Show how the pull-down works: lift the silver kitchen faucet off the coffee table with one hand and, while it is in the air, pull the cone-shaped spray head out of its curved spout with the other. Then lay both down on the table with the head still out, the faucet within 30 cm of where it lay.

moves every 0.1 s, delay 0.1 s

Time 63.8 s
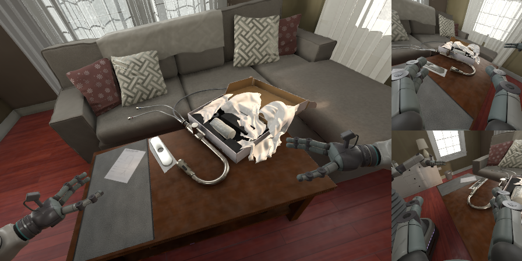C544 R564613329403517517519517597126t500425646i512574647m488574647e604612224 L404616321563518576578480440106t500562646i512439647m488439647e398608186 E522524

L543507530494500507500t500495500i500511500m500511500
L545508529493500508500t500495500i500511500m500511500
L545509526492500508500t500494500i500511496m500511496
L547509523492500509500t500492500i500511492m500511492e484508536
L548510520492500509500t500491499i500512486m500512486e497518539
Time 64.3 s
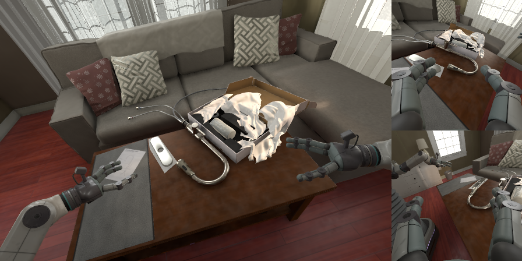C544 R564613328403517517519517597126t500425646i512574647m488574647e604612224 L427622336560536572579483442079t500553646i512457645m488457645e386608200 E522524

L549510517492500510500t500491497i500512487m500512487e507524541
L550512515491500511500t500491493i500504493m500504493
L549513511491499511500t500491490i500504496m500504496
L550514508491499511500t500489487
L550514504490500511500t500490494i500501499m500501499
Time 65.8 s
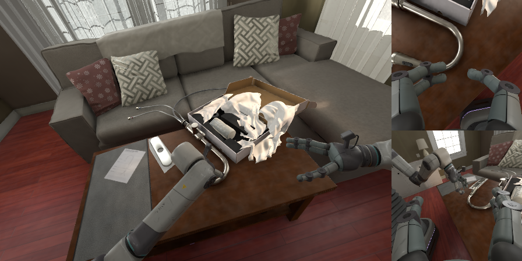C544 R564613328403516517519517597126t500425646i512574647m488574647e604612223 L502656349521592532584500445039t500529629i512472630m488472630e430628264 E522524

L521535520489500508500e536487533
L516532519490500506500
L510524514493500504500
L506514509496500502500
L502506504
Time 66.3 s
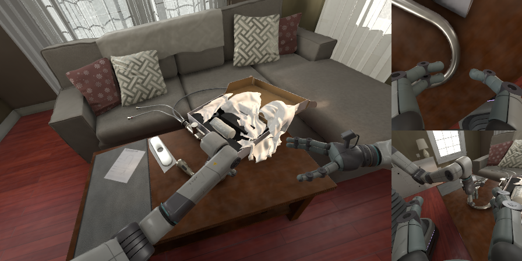C544 R563612328403516517519517597126t500425646i512574647m488574647e603612223 L510672358510598515584500445042t500531629i512471631m488471631e444622275 E522524

hold
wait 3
L499498499
hold
L499497499
hold
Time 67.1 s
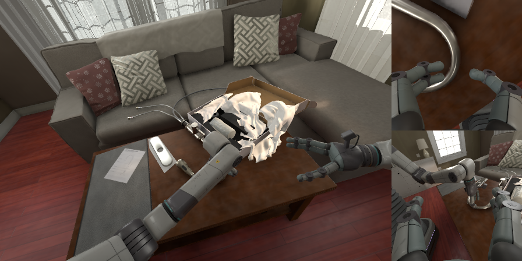C544 R563612328403516517519517597126t500425646i512574647m488574647e603612223 L511673359510598515584500445042t500531629i512471631m488471631e444622276 E522524

L499498499
hold
L499499499500500501500
L500502500498500502500
L501506502496500502500
L502512504494500504500
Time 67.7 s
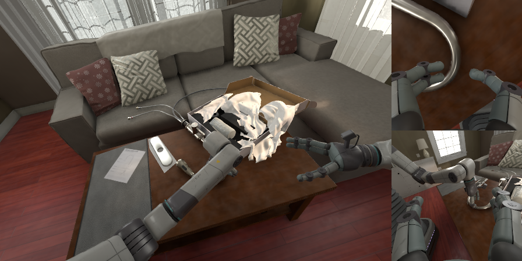C544 R563612328403516517519517597126t500425646i512574647m488574647e604612223 L511674359508599513584500445042t500531629i512471631m488471631e446621277 E522524

L503517505492500505500
L504521504492501505500
L502522504493500505500
L501519501
L500514500
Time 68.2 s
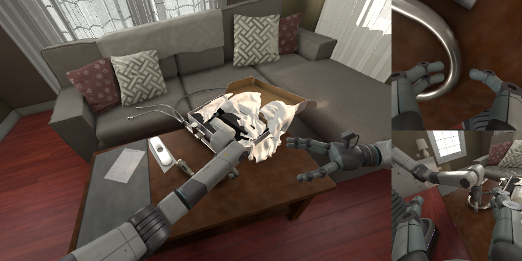C544 R563613328403516517519517597126t500425646i512574647m488574647e603612223 L512684361499600500584500445042t500531629i512471631m488471631e456614284 E522524

L498512499
L499509500
L499505499
hold
hold
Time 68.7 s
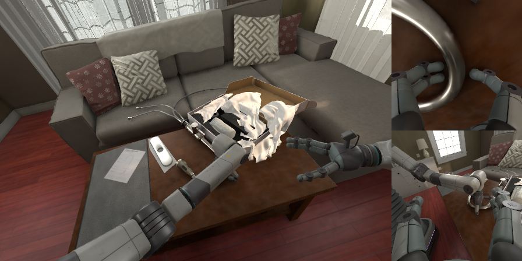C544 R563613328403516517519517597126t500425646i512574647m488574647e603612223 L512689362499600500584501445042t500530629i512471630m488471630e457614284 E522524

Lt500497501i500502501m500502501
Lt500496500i500501500m500501500
Lt500492498i500505499m500505499
Lt500489496i500508497m500508497
Lt500488495i500510497m500510497
Lt500486494i500512496m500512496
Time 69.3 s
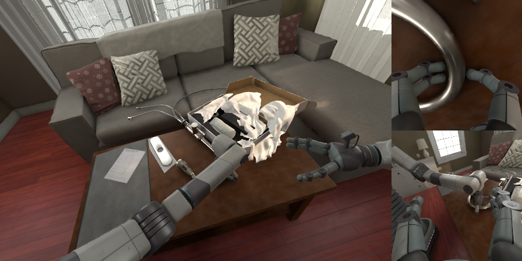C544 R563613328403516517519517597126t500425646i512574647m488574647e603612223 L512690361499600500584501445027t500521627i512476628m488476628e457614284 E522524

L500498498t500488495i500510497m500510497
L503497494t500488495i500510497m500511497
L507496488t500488495i500511497
L513495480t500488494i500514495m500514495
L516493475t500487494i500515494m500515494
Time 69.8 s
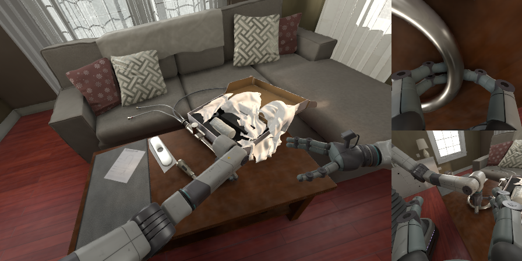C544 R563612328403516517519517597126t500425646i512574647m488574647e604612223 L513689359499600500584501446020t500516626i512479629m488478629e457616281 E522524

L515488477502500501500m500516494
L511484484505500502500t500487493m500515494e498504493
L508480490506500503500
L504478494508500503500
L502476496509500504500i500517492m500516492
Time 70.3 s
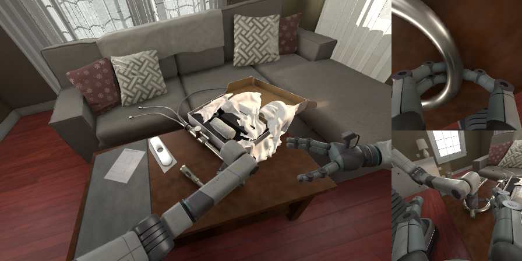C544 R563613328403516517519517597126t500425646i512574647m488574647e604612223 L519684351496600507584507446020t500515627i512478631m488478631e455619276 E522524

L502475496509500504500
L502469498510500505500
L501465499511499505500t500490497i500518489m500518490
L500458500512497505500
L499454500512496504500e499498504
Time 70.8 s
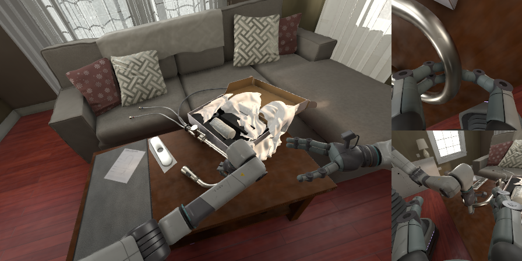C544 R563613328403516517519517597126t500425646i512574647m488574647e603612223 L518670352489597523584522450015t500513625i512480630m488481630e453621275 E522524

L499450501512495504500i500515491m500513492e500496507
L498449503512495504500t500489496i500516491m500513492
L499449503512495503500t500488494i500513495m500509496
L498452503512495503500t500488494m500508498
L499461501509496502500t500488493i500510497m500508499
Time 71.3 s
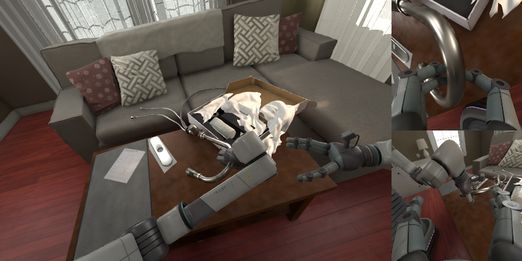C544 R563613328403516517519517597126t500425646i512574647m488574647e603612223 L517647354480589541586536463000t500506626i512491626m488493624e453620277 E522524

L499472500506497502500t500490493i500509497m500507499
L500483500504499501500t500490493i500510496m500508498
L501490499t500489492i500511495m500508497
Lt500489492i500512494m500508497
Lt500488492m500508497
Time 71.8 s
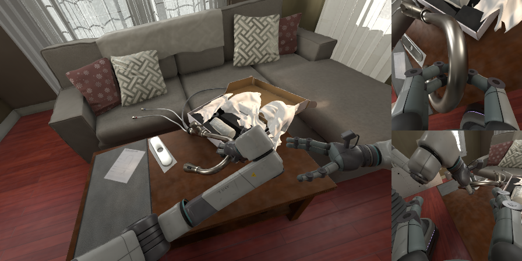C544 R563613328403516517519517597126t500425646i512574647m488574647e603612223 L516640355477585547586541469000t500502626i512495628m488497626e454619278 E522524

Li500512494m500509497
Rt500504500i500496500m500496500 L500492499t500487491m500509496
Rt500510500i500490500m500490500 L499486502501498499500t500487490i500512493m500510495
Rt500512500i500489500m500489500 L497478506502496497500t500486489i500513492e503493509
Rt500510499i500489499m500489499 L494468510504493496500m500510494e503491512
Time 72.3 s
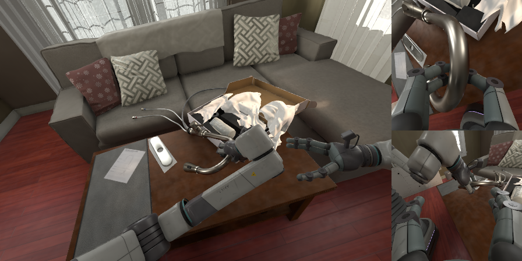C544 R563613328403516517519517597117t500432646i512567647m488567647e603612223 L516637356476585547587540471000t500501627i512496629m488498627e454618279 E522524

Rt500508499i500489499m500489499 L490459514505491495500t500486489
Rt500506500i500489500m500489500 L488450516505490494500
Rt500505500i500488500m500488500 L488446517505489494500i500513491m500511494
Rt500506500i500487500m500487500 L488445519506488493500t500499498i500503498m500501501
R498497500t500507500i500488500m500488500 L487448519506488493500t500501500i500502499m500500502e508480519
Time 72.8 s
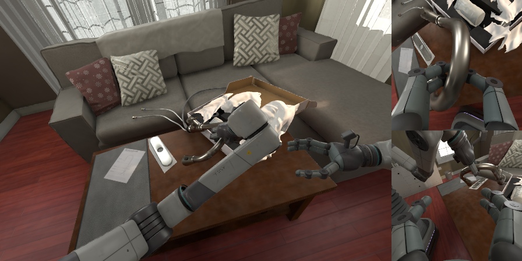C544 R563612328403516517519517597089t500443646i512550647m488550647e604612222 L510617364476584549594533489000t500501628i512497630m488498628e458612285 E522524

R494495502501502500500t500508500i500488500m500488500 L486450520506489494500t500501500i500501499m500500501e508480518
R488492507501504499500t500509500i500495500m500495500 L484450522506489494500t500498498i500503498m500501500e514480514
R480488512501507499500t500509500i500495500m500495500 L484453523505489494500t500499498i500502497m500501500e517480512
R473483517502510499500t500509500 L483455523505489494500t500481485i500516487m500513491e514478515
R466481522503513498500t500509500 L482456524505489494500e508476518
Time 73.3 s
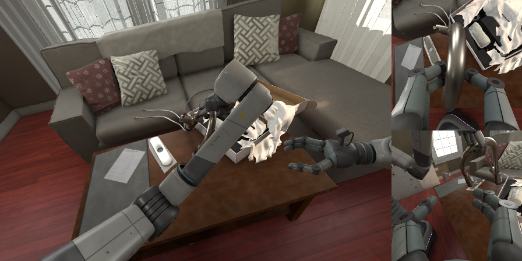C544 R557609332404517524526515595065t500455646i512537647m488537647e601614223 L502596376475582551597523511000t500504630i512495633m488498630e463603293 E522524

R463479525503514498500t500505499i500494499m500494499 L482457525504490493500t500502500i500501498m500498501
R461477526503514498500t500501500i500499500m500499500 L481459526504490493500
R461477525503514498500t500503500i500498500m500498500 L481461525504491494500
R461477526503514498500t500502500i500502500m500502500 L481462525504491495500t500498498i500504496m500502499
R461478526503515498500t500502500 L482462524504492495500t500492495i500510492m500506497
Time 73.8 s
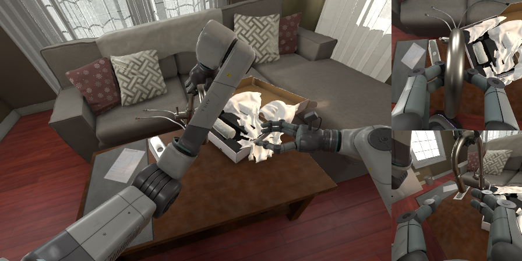C544 R539599346414519547549509587054t500462645i512534646m488534646e593616226 L493579389475583550595511529000t500505629i512493634m488497629e465590301 E522524

R460478526503515498500 L482463524504493496500t500492495
R461478525504515498500 L483465522504493496500t500497498i500506494m500502499
R460476526504515498500 L483465523504494496500t500503501i500501497m500498501
R463478524503514499500 L485471520503495497500
R467481521502512499500 L488477515503496498500t500499499i500505495m500501500
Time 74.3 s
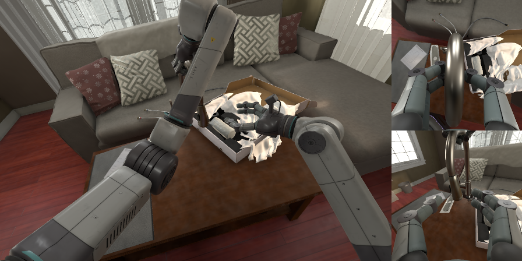C544 R519588361429518568570503572055t500464645i512535646m488535646e578616235 L484566402475583550591502541000t500504629i512493634m488497629e465576308 E522524

R473485517502510499500 L493481509t500491494i500512491m500507496
R482488512502508499500 L497486502502499500500i500513490
R490492506501505499500 L500489498t500497498i500508493m500503499
L501488496t500503502i500502497m500498502
hold
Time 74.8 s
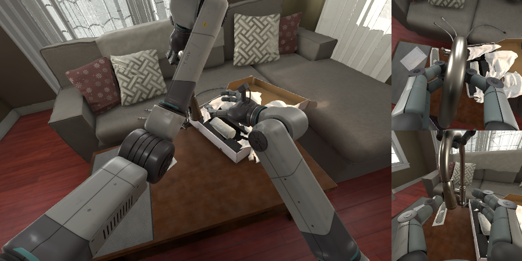C544 R508582368439518578579500562055t500464645i512535646m488535646e566615240 L481562406475582551590500544000t500503628i512494634m488498629e465573309 E522524

R501498498 Lt500501500i500503496m500499500
L501497497t500497498i500506494m500502498
Lt500495497i500509493m500503498
L501493497t500494496i500510492m500504497
Lt500498499i500507494m500502499e498495502
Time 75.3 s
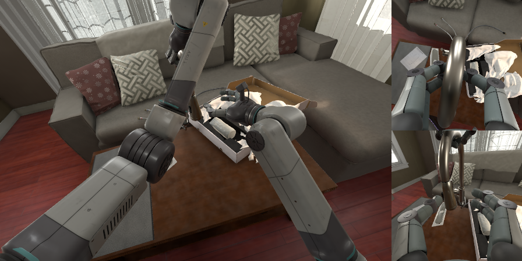C544 R508582369439518578579500561055t500464645i512535646m488535646e566615240 L481562406475582551590500544000t500503628i512493635m488497630e465573309 E522524

Lt500501500i500505495m500500501
hold
Lm500501500
Lt500497498i500506494m500502498
Li500507494m500503498
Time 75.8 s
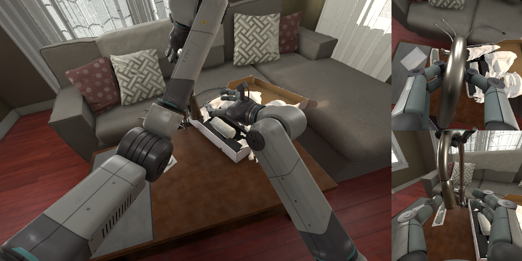C544 R508582368439518578579500561055t500464645i512535646m488535646e566615240 L481561406475582551590500544000t500504629i512493635m488497630e464572309 E522524

R500497497 L502493495
R501496496 L503492494m500502499
R501496496 Lt500498499i500506494
hold
hold
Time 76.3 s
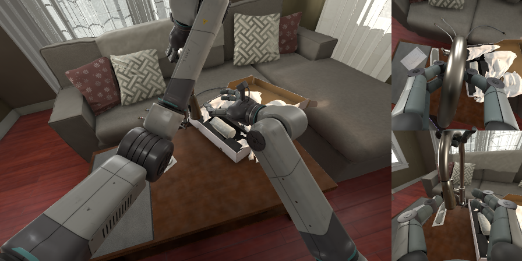C544 R508582368439518578579500561055t500464645i512535646m488535646e566615239 L482560405475582551590500544000t500503628i512493635m488497630e464572309 E522524

Lt500499500i500505495m500501500
hold
R499497499t500503500i500497500m500497500 Lt500500499
R495498500t500505500 Lt500501500i500504496m500499500
R488499502t500501500i500500501m500500501
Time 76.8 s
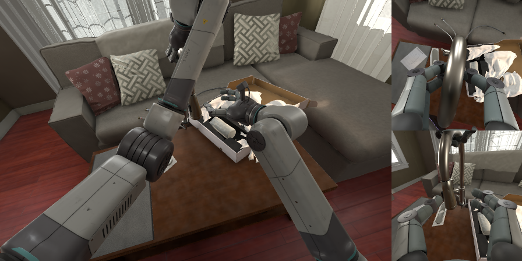C544 R508582368439518578579500561053t500465645i512535646m488535646e565615240 L482560405475582551590500544000t500504629i512493635m488497630e464572309 E522524

R479500506t500503500i500498500m500498500 Lt500497498i500507493m500503498
R472501510501500500500t500511498i500491499m500491499 Lt500495496i500509492m500504497
R469502512t500501500i500499500m500499500 Lt500495497
R472502513t500498500i500500501m500500501e489485515
R478501514i500503501m500503501e498482517
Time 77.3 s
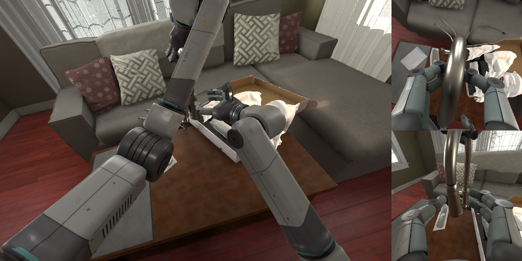C544 R495583373439517578579500562041t500471645i512530646m488530646e557611244 L482560405475582551590500544000t500503628i512493634m488497629e464572309 E522524

R484501514i500501500m500501500e499483516 Lt500497499i500507494m500503499
R490501511e498487513 Lt500498499m500502499
R493500508e500489511 Lt500499499i500506494
Lt500501500i500505495m500501500
Lt500500499
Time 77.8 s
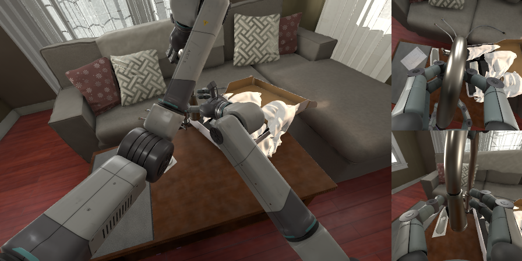C544 R488585380439517578579500561047t500468645i512532647m488532647e557606249 L482561406475582551590500544000t500503628i512493634m488497630e464572309 E522524

Ri500499500m500499500 Lt500497498i500508494m500503499
Rt500504500i500495500m500495500 Lt500495497i500508493m500504497
hold
Rt500504500i500495500m500495500 Lt500499499i500505495m500501499
Rt500504500i500495500m500495500 Lt500500501
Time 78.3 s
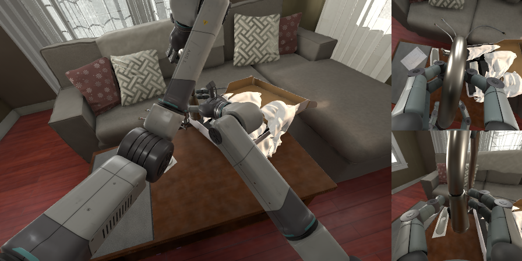C544 R489585380440517578579500561040t500471645i512528647m488528647e557606249 L482560406475582551590500544000t500503628i512493634m488498630e464572309 E522524

Rt500504500i500495500m500495500 Lt500499500
Rt500504500i500495500m500495500 Lt500497498i500507494m500503499
Rt500504500i500495500m500495500 Lt500499499i500505495m500501499
Rt500501501i500495500m500495500
Rt500499500i500495500m500500499 Lm500501500
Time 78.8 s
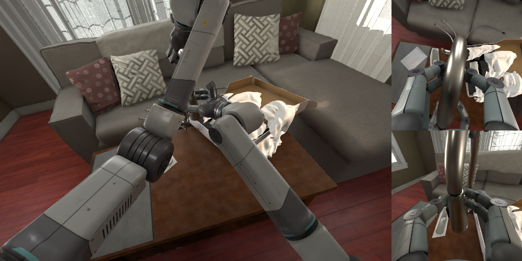C544 R489585380440517578579500561029t500475645i512521647m488522647e557606249 L482560406475582551590500544000t500503628i512493634m488497630e464572309 E522524

Ri500495500 Lt500498499i500506494m500502499
Ri500495500m500501500
Rt500510498i500494498m500493499 Lt500499499i500506495
Rt500523492i500486494m500483495 Li500505495
Rt500532485i500478489m500476490 Lm500501499
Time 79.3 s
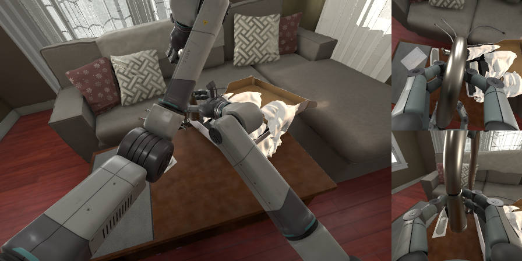C544 R489585380440517578579500561027t500475645i512517647m488520646e557606249 L482560406475582551590500544000t500503628i512493634m488497630e464572309 E522524

Rt500531485i500477489m500476490 Li500506495m500502499
Ri500476489 Lt500498499i500507494
Rm500476490 Lm500503499
Li500506494m500502499
Lt500499500i500505495m500501499
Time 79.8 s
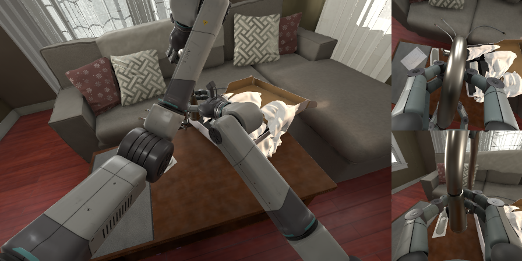C544 R489585380440517578579500561024t500477645i512517646m488520646e557606249 L482560406475582551590500544000t500503628i512493634m488497630e464572309 E522524

R500501498 Lt500501500
R500506498 Lt500500499
R500512498 Lt500499499m500502499
R501518498 Lt500495497i500510492m500505497
R501525498
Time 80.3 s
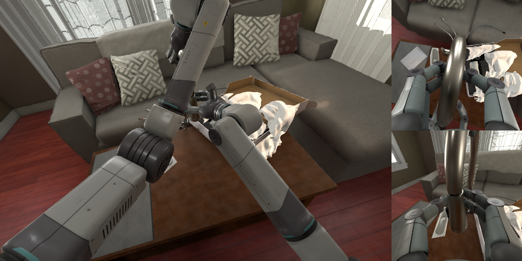C544 R488588381439516578579500561024t500477644i512517647m488520646e556607249 L482561406475582551590500544000t500504628i512491636m488497630e464573309 E522524

R502531497 Lt500498499i500508493m500502499
R502531496 Lt500501501i500505495m500499501
R502533496
R502537496
R502536497 Lm500501499
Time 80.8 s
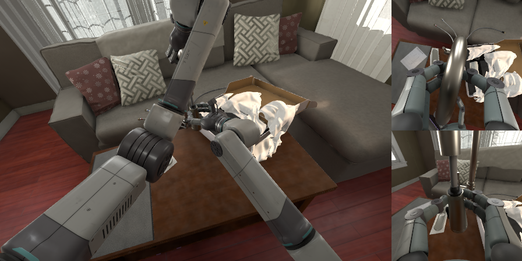C544 R489604380439517578579500561024t500477644i512517647m488520646e557611245 L482561406475582551590500544000t500504629i512491636m488496631e464572309 E522524

R502535497
R502534496e507499501
R502528496e508498502 Lt500500499
R502520497 Li500507494
R501510497 Lt500499499
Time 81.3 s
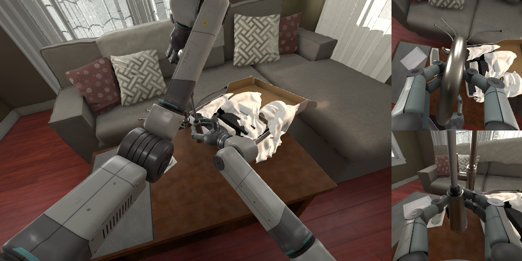C544 R489620380439517578579500561024t500477644i512517647m488520646e559612243 L482561406475582551590500544000t500504629i512491636m488497630e464572309 E522524

Lt500481486i500522483m500515490
Rt500529487i500475488m500475490
Lt500503502i500504496m500498501
R500499498 Lt500506502
hold
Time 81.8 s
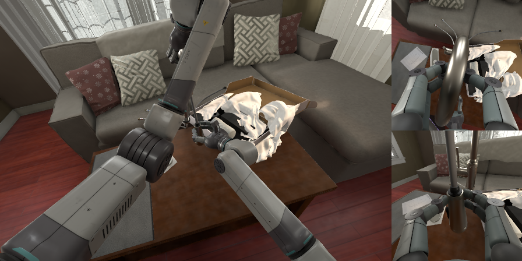C544 R489622380440517578579500561024t500477644i512517646m488520646e559612243 L482561406475582551590500544000t500501628i512495635m488497630e464572309 E522524

Li500502496
Lt500498499i500506494m500502499
Lt500480485i500522482m500516489
Lt500480486
Lt500503501i500503495m500498500
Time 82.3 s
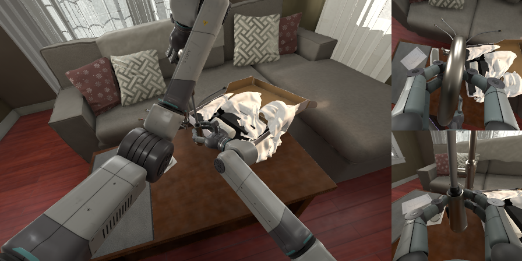C544 R489622380440517578579500561024t500477644i512517646m488520646e559612243 L482561406475582551590500544000t500500627i512495634m488498629e464572309 E522524

Li500501497
Lm500498501
Lt500503501
Lt500496497i500509492m500505497
Lt500494496i500511491m500505497
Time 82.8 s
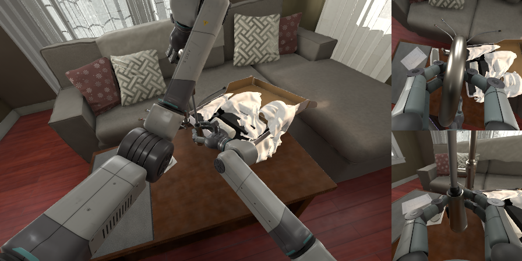C544 R489622380440517578579500561024t500477644i512517646m488520646e559612243 L482561406475582551590500544000t500504628i512491635m488497630e464572309 E522524

Lt500495497
Lt500498499i500507494m500501499
Lt500499500i500506494
hold
hold
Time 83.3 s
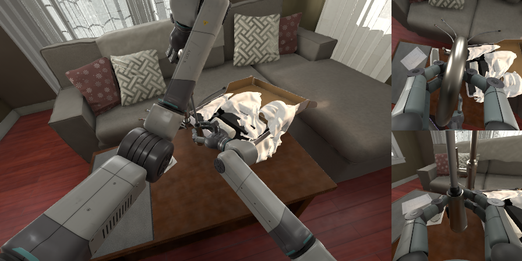C544 R489622380440517578579500561024t500477644i512517646m488520646e559612243 L482561406475582551590500544000t500503628i512492635m488497630e464572309 E522524

Li500507494
Rt500526489i500477489m500477491
Rt500512496i500489496m500489497
Rt500499500i500500501m500500501
Ri500501500m500501500
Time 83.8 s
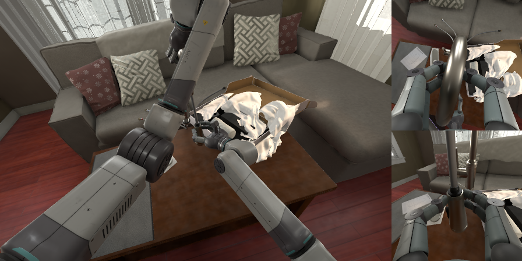C544 R489622380440517578579500561025t500477645i512518647m488520646e559612243 L482561406475582551590500544000t500503628i512492635m488497630e464572309 E522524

Rt500499500i500502500m500502500
Rt500499499i500502499m500502499
Rt500497500i500503500m500504500
Rt500489500i500513499m500510499
Rt500490501i500513500m500509500
